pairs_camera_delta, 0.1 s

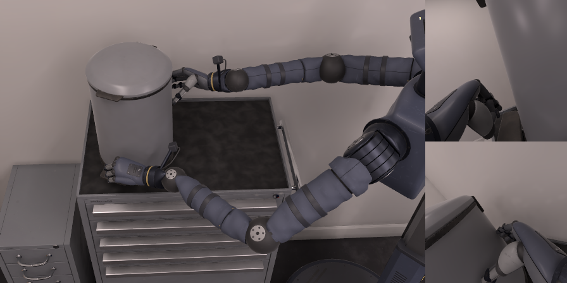R -141 -164 1618, -85 52 -4, -44 -67 60, 93, tips 14 -9 124, 20 99 125, 4 99 125, -12 95 122, -28 94 108. L -304 86 1562, -62 17 77, 75 41 51, 0, tips 21 -44 80, 18 -46 124, 6 -43 74, -10 -40 66, -22 -38 60. Camera 1272, 4 -70 -71

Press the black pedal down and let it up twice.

R: position x=-2 y=+1 z=+0 rotation rx=+0.1 ry=+0.1 rz=+0.1 grip=-15 thumb thumb_x=+1 thumb_y=+9 thumb_z=+2 index index_x=+0 index_y=-5 index_z=+1 middle middle_x=+0 middle_y=+0 middle_z=+0 ring ring_x=+0 ring_y=+0 ring_z=+0 little little_x=+0 little_y=+2 little_z=+0 | L: position x=-3 y=+15 z=+24 rotation rx=+0.0 ry=-0.1 rz=-0.1 thumb thumb_x=+0 thumb_y=+0 thumb_z=+0 index index_x=+0 index_y=-2 index_z=+1 middle middle_x=+0 middle_y=+0 middle_z=+0 ring ring_x=+0 ring_y=+0 ring_z=+1 little little_x=+0 little_y=+0 little_z=+0
